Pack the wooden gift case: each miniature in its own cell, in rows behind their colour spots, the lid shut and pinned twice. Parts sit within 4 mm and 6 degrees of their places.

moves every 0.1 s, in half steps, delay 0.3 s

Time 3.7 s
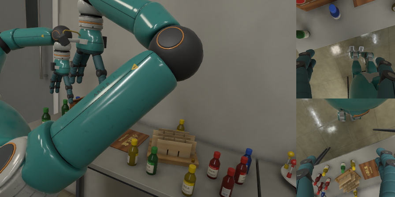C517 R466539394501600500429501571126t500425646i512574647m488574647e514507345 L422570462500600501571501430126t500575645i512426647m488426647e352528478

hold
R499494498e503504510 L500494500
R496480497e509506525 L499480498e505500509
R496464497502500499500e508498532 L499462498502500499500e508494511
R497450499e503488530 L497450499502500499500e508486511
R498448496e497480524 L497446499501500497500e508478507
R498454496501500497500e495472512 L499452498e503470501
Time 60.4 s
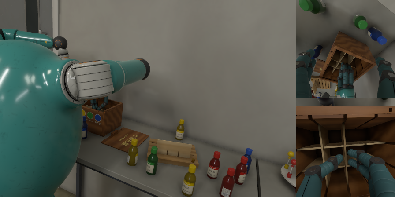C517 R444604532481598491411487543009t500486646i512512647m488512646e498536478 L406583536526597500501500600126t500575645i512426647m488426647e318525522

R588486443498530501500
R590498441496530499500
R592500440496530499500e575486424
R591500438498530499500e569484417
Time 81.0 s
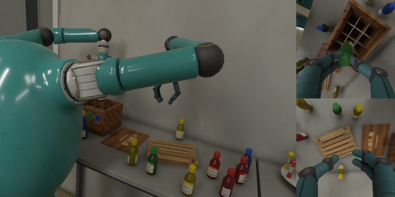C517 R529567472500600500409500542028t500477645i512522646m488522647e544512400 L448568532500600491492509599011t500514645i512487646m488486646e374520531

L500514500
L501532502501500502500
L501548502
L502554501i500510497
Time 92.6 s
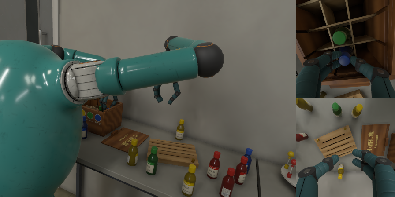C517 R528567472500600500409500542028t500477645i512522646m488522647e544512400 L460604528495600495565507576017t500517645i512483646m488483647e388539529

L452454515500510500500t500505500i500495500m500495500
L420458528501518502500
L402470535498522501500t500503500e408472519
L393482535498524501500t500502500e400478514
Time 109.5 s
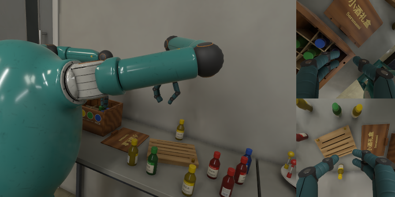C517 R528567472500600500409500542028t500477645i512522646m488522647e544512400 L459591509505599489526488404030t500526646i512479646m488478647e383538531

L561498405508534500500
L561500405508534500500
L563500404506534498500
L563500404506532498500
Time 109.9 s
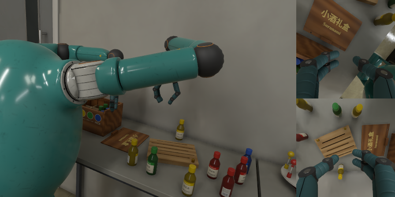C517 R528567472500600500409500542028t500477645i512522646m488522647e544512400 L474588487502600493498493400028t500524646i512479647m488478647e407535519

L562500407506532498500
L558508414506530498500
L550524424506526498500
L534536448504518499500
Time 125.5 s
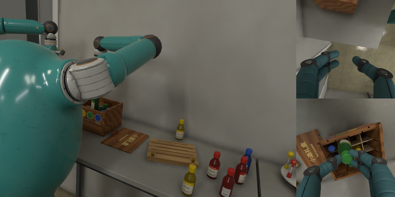C517 R445581518494600504423493564011t500486645i512514646m488514646e506514470 L375567545500600500469500405028t500523645i512478647m488478646e309516512

R500576500t500514494i500492497m500488495
R500558500502500499500
R500544500
R499530498
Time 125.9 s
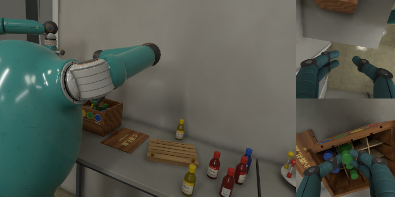C517 R445596518494600504423493564011t500486645i512514646m488514646e506520472 L375567545500600500469500405028t500523645i512478647m488478646e309516512

R500514500
R500504500
hold
hold
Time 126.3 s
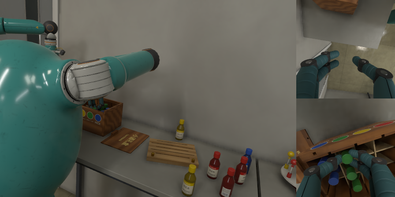C517 R445604518495600505423493564011t500486645i512514646m488514646e506526473 L375567545500600500469500405028t500523645i512478647m488478646e309516512

Rt500507497i500496499m500494498
Rt500500501i500499500m500499500
Rt500498500i500502500m500502500
Rt500498500i500502500m500502500
R500504500i500502500
hold
R500490500
R500470500
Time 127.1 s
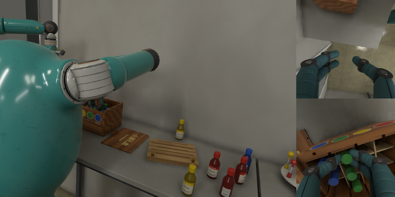C517 R445604518494600505423493564015t500483645i512516646m488516646e506526473 L375567545500600500469500405028t500523645i512478647m488478646e309516512

R513448501t500495500i500504500m500505500
R535434501500498500500t500494500i500505500
R562438500501496498500m500505500e539462467
R587458500501494498500e551472457
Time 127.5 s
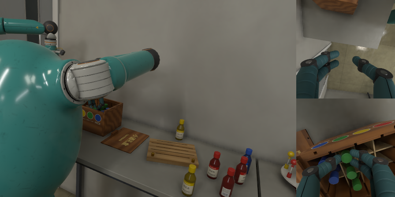C517 R445602518495600505423493564016t500483645i512517646m488516646e506525473 L375567545500600500469500405028t500523645i512478647m488478646e309516512

R601480500501494498500e558486453
R607494498501494496500
R607500498503494495500
R608498500503492495500
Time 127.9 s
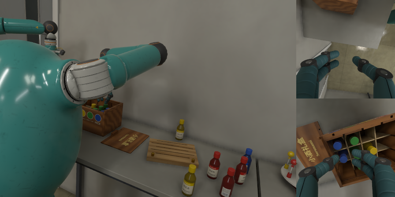C517 R460589518495600506421493561027t500477645i512522646m488521646e517518464 L375567545500600500469500405028t500523645i512478647m488478646e309516512

R609500498501492496500
R608500500503494497500e537502453
R608500500503494497500e533500454
R607500498503494495500e528502457
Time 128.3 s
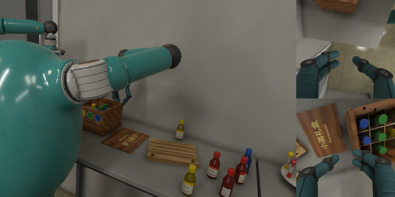C517 R480589518498600507418494557027t500477645i512522646m488522646e526519456 L375567545500600500469500405028t500523645i512478647m488478646e309516512

R607504498501494496500e527508462
R608500500503494495500e524506465
R607502498503494495500e520508468
R607496498503494495500e515506471
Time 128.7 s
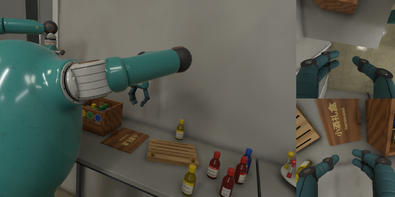C517 R506589518500600509415495553027t500477645i512522646m488522646e535520444 L375567545500600500469500405028t500523645i512478647m488478646e309516512

R605498499503492497500e513508478
R605502499503492497500e510510485
R607502498503494495500
R605498499503494495500
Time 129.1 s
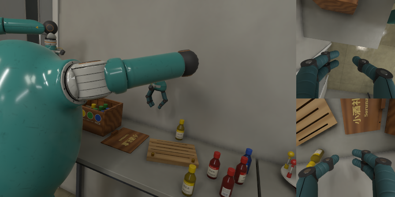C517 R529589518502599511413496548027t500477645i512522646m488522646e538521438 L375567545500600500469500405028t500523645i512478647m488478646e309516512

R596512497501494498500
R579528500501494498500
R554540500
R525540500
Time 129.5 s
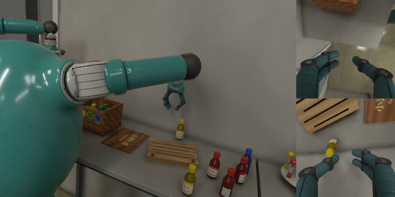C517 R551589517503599513410497544027t500477645i512522646m488522646e540525437 L375567545500600500469500405028t500523645i512478647m488478646e309516512

R506528500501500498500
R500514500
hold
hold
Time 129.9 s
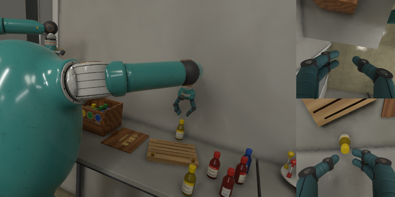C517 R561597517504599514409497542027t500477645i512522646m488522646e540530438 L375567545500600500469500405028t500523645i512478647m488478646e309516512

hold
R502512501
R503524503
R502530501
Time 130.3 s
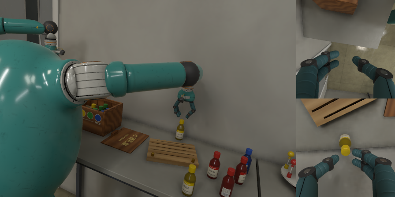C517 R561598517504599514409498542027t500477645i512522646m488522646e540530438 L375567545500600500469500405028t500523645i512478647m488478646e309516512

R502528499t500503500i500497500m500497500e499506504
R500524500i500498500m500498500
R498520501t500502500m500498500
R500512500t500503499i500497499m500497499
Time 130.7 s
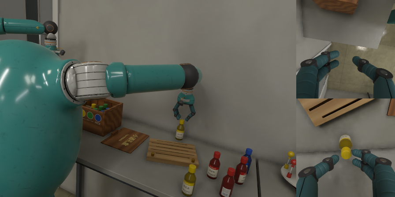C517 R562603518504599514409498542027t500477645i512522646m488522646e540532439 L375567545500600500469500405028t500523645i512478647m488478646e309516512

Rt500509497i500493498m500492498
Rt500502500i500499500m500498500
Rt500505499i500496499m500496499
Rt500508497i500494498m500494498
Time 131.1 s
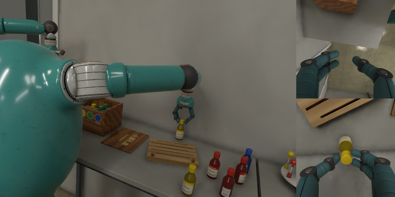C517 R561606518504599514409498542021t500481645i512519646m488519646e539533439 L375567545500600500469500405028t500523645i512478647m488478646e309516512

R500498500t500512495i500491497m500491497
R500482500
R496458501t500511496i500491497m500491497
R485430504500498500500i500491497
R467414509m500491497
